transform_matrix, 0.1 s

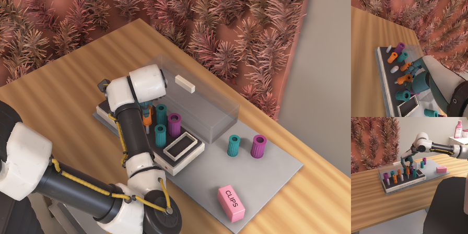R 421 -375 972, 0 0 -100, 100 8 0, 16, tips 15 29 124, 24 60 126, 6 60 125, -10 43 56, -22 42 51. Base. Camera -393 -491 1875, 66 3 -75, 5 -100 1
matrix: -0.076 0.997 -0.001 0.421 0.997 0.076 0.001 -0.375 0.001 -0.001 -1.000 0.972; gripper: 0.016; thumb: 0.015 0.029 0.124; index: 0.024 0.060 0.126; middle: 0.006 0.060 0.125; ring: -0.010 0.043 0.056; little: -0.022 0.042 0.051
base: 0.000 0.000 0.000

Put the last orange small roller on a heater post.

matrix: -0.075 0.997 -0.001 0.421 0.997 0.075 0.000 -0.375 0.000 -0.001 -1.000 0.951; gripper: 0.001; thumb: 0.018 0.049 0.117; index: 0.021 0.047 0.121; middle: 0.006 0.051 0.121; ring: -0.011 0.042 0.056; little: -0.021 0.042 0.051
base: 0.000 0.000 0.001
